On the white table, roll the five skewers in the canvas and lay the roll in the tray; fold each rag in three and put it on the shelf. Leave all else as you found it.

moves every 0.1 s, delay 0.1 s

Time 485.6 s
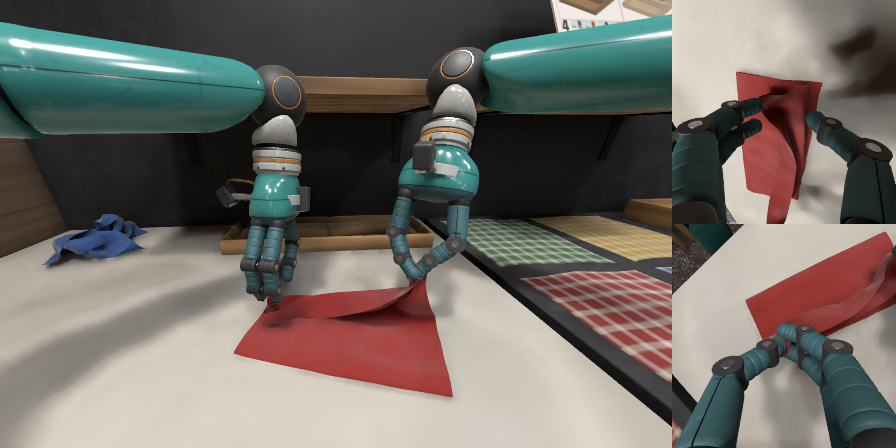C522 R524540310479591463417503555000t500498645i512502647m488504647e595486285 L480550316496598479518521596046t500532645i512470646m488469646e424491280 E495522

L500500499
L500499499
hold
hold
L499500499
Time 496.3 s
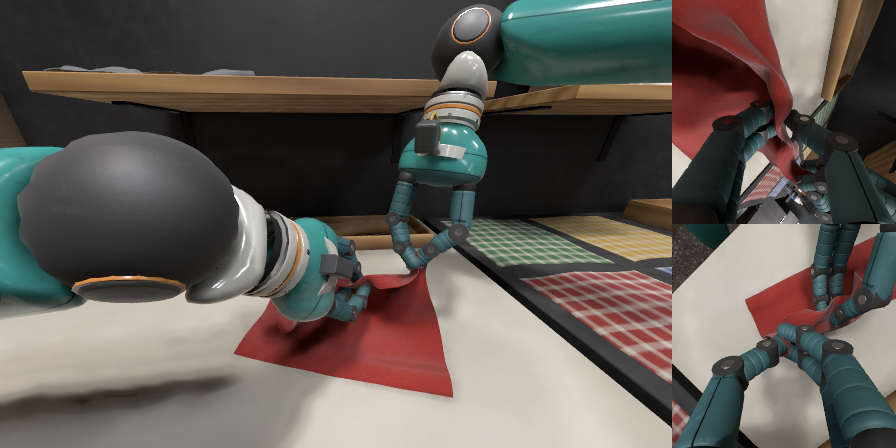C522 R523536309480594472417499555000t500498645i512502647m488504647e598483284 L506547311546563563512426566000t500507647i512495648m488494648e405515262 E495522

R501502501 Lt500486494i500511495m500509496
R502504503501501500500 Lt500485493i500513494m500511495
R504507505502501501500 Lm500510495
R505509506502501502500
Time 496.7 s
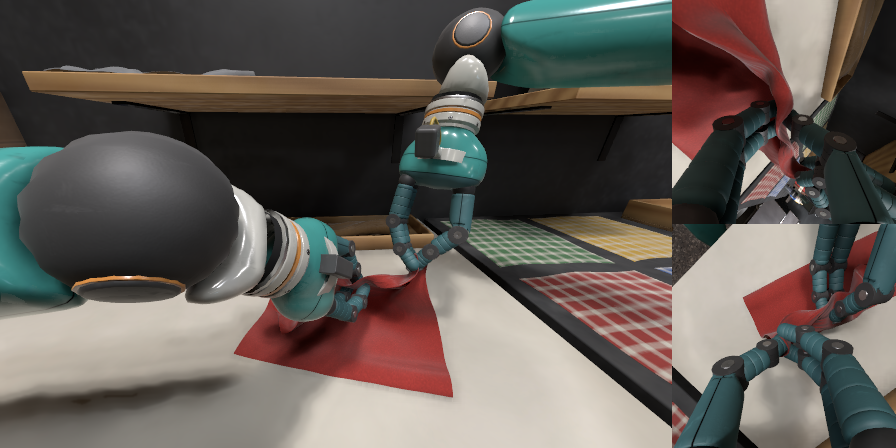C522 R524538310480594474417497556000t500498645i512502647m488504647e599484284 L506547311546563563512426566000t500505647i512495648m488494647e405515262 E495522

R505509506502500502500
R504509505503500501500 Lt500486493
R504510503503501501500
R504511502503501502500
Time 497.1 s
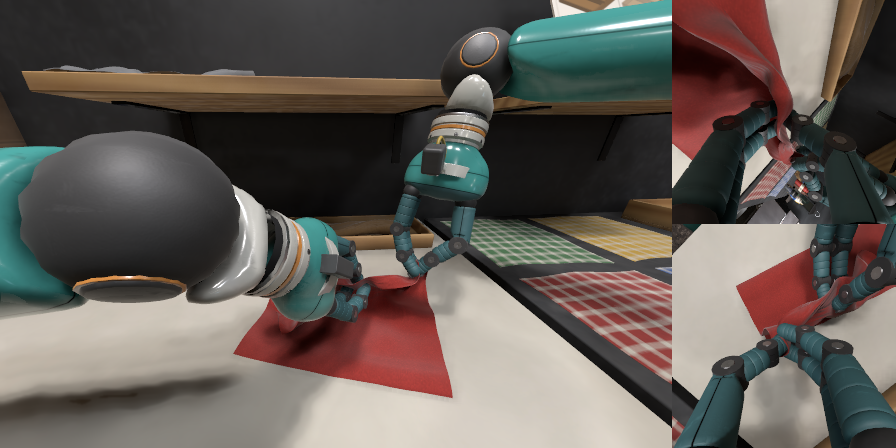C522 R525542312477595478418493556000t500498645i512502647m488504647e601486282 L506547311546563563512426566000t500505647i512495648m488494647e405515262 E495522

R503508502
R503505501502501501500
Re503497499
hold
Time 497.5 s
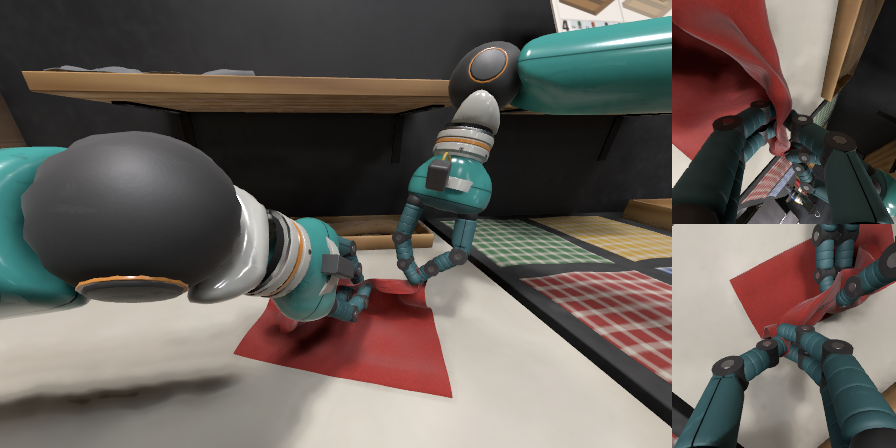C522 R526544313475595481418490557000t500498645i512502647m488504647e602487281 L506547311546563563512426566000t500505647i512495648m488494647e405515262 E495522

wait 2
Rt500521486i500483490m500481489
R503500500t500507494i500496496m500494495
Rt500486500i500516500m500513499
R503500500t500476501i500523500m500521499
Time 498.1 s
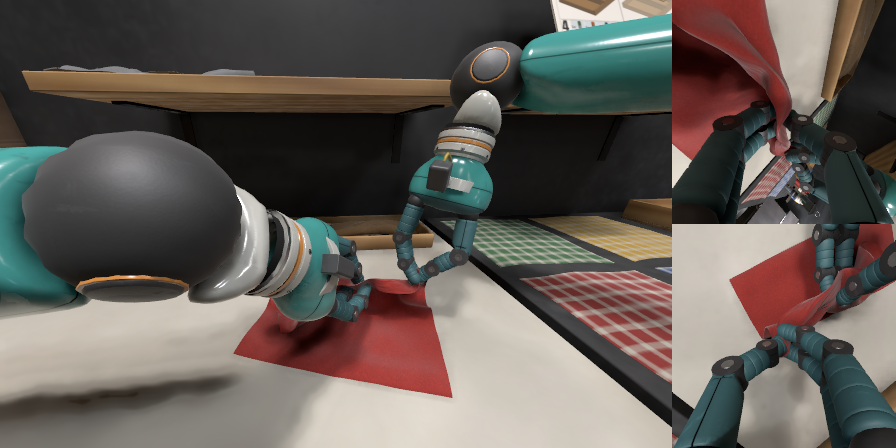C522 R526544313475595481418490557000t500496643i512504645m488508647e603486281 L506547311546563563512426566000t500505647i512495648m488494647e405515262 E495522

Rt500473502i500526501m500521499
R501500499t500483501i500517500m500514500
R501500499t500494500i500507500m500506500
R502500499i500501500
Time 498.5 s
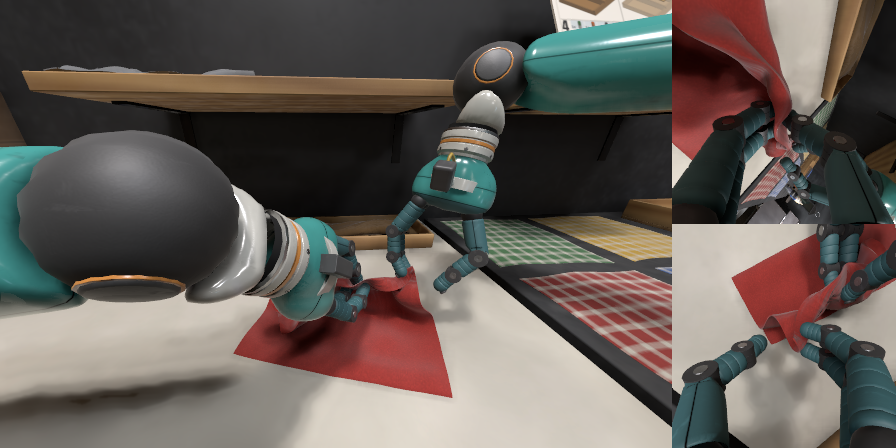C522 R527544312475595481418490557038t500472645i512527646m488526646e603486280 L506547311546563563512426566000t500505647i512495648m488494647e405515262 E495522

Rt500501500
R501500500
R501500500
R502500500
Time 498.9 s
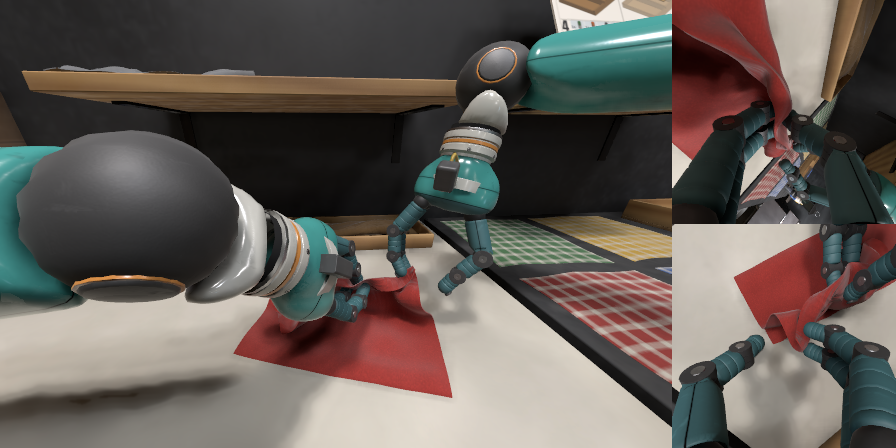C522 R528544312475595481418490557038t500472645i512527646m488527646e604486280 L506547311546563563512426566000t500505647i512495648m488494647e405515262 E495522

hold
hold
hold
R503499499501500500500
R506499497502500500500
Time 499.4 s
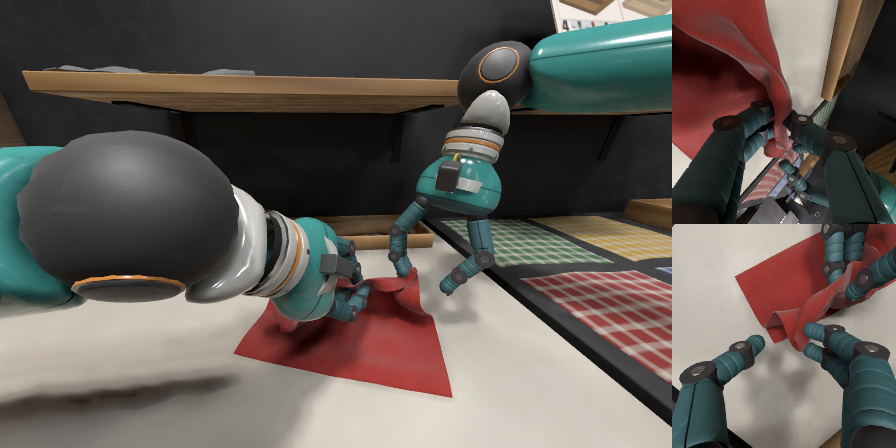C522 R529544312475595481418490557038t500472645i512527646m488527646e605486280 L506547311546563563512426566000t500505647i512495648m488494647e405515262 E495522

R511498495504500501500
R514496494506500502500
R514493493508500501500
R513491492509500499500
